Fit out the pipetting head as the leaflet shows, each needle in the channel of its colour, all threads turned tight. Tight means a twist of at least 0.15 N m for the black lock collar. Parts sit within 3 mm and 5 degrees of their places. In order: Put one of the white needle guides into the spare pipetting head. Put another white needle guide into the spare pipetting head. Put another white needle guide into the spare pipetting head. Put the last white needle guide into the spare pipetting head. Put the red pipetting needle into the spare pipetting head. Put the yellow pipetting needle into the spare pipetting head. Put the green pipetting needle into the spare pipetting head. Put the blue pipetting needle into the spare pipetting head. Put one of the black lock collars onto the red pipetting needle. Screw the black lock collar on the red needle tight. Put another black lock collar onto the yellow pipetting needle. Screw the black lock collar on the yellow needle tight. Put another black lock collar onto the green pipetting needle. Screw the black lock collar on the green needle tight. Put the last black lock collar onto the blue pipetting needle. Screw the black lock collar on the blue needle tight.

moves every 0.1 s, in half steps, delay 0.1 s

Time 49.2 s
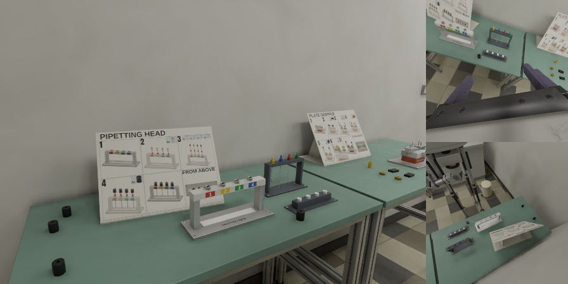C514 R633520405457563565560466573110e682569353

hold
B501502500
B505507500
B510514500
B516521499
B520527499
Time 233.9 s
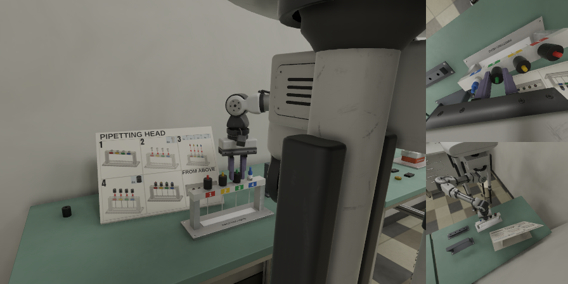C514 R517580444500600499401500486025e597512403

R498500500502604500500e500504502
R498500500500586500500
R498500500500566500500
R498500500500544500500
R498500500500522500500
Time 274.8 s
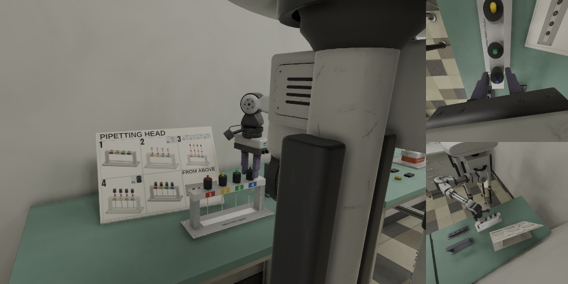C514 R529579450499600499437500578035e603516398

hold
R500482500
R500460498500500500514
R501432494504500501500e500464484
R501418487512500499500e506454470
R501416475521500501500e516454453
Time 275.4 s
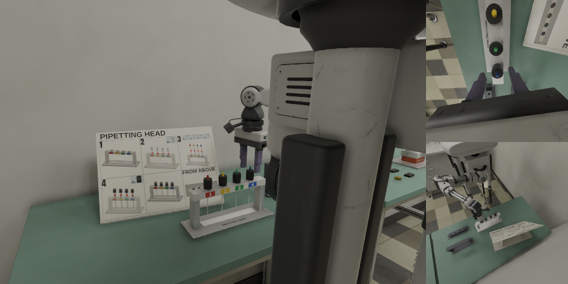C514 R529572449499600500437499578049e603513397

R500424465529500502500e527480449
R502440463531500501500e535508455
R502458465529500502500e530514460
R503482475521500501500
R502498483515500501500
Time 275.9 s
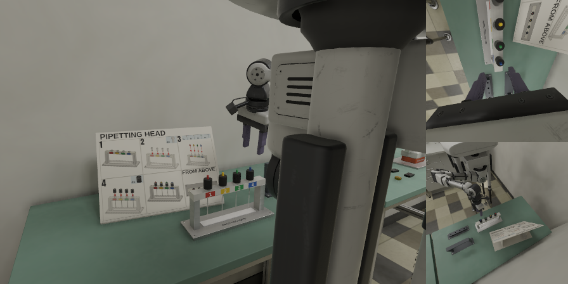C514 R529554442498597524438480576049e609509385

hold
R500502498
R500500500500500500500
hold
hold
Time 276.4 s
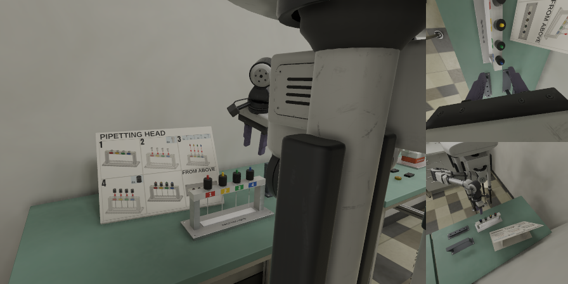C514 R529554439497595530438475574049e611509382

hold
hold
hold
hold
hold
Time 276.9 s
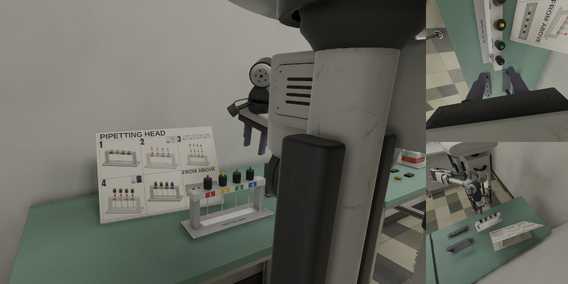C514 R529554439497595530438475574049e611509382

hold
hold
hold
hold
hold
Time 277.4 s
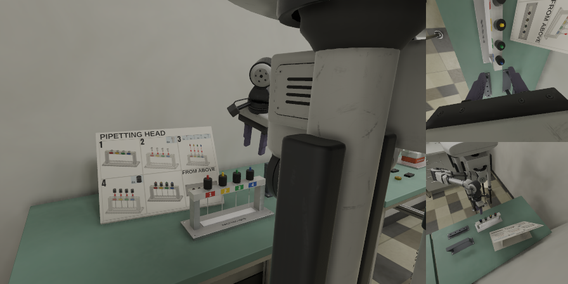C514 R529554439497595530438475574049e611509382

done
